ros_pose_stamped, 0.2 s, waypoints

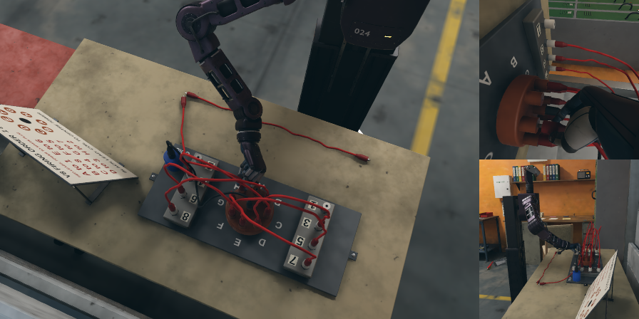R 454 -244 114, 74 -33 -58, 52 83 20, 4, tips 8 27 104, 14 49 105, 6 37 53, -8 36 47, -18 35 42. Base. Camera 854 -160 1178, -40 -10 -91, -22 98 -1
pose: {position: {x: 0.4536, y: -0.2444, z: 0.1136}, orientation: {x: 0.289, y: 0.842, z: -0.040, w: 0.454}}
gripper: {position: 0.0039}
thumb: {thumb_x: 0.0083, thumb_y: 0.0267, thumb_z: 0.1037}
index: {index_x: 0.0140, index_y: 0.0491, index_z: 0.1052}
middle: {middle_x: 0.0055, middle_y: 0.0373, middle_z: 0.0530}
ring: {ring_x: -0.0082, ring_y: 0.0361, ring_z: 0.0472}
little: {little_x: -0.0183, little_y: 0.0353, little_z: 0.0425}
base: {forward: 0.0000, left: 0.0000, turn_left: 0.000}

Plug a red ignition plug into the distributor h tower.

pose: {position: {x: 0.4533, y: -0.2453, z: 0.1105}, orientation: {x: 0.290, y: 0.848, z: -0.041, w: 0.442}}
gripper: {position: 0.0000}
thumb: {thumb_x: 0.0168, thumb_y: 0.0577, thumb_z: 0.0882}
index: {index_x: 0.0195, index_y: 0.0196, index_z: 0.0877}
middle: {middle_x: 0.0055, middle_y: 0.0374, middle_z: 0.0530}
ring: {ring_x: -0.0083, ring_y: 0.0354, ring_z: 0.0471}
little: {little_x: -0.0181, little_y: 0.0354, little_z: 0.0424}
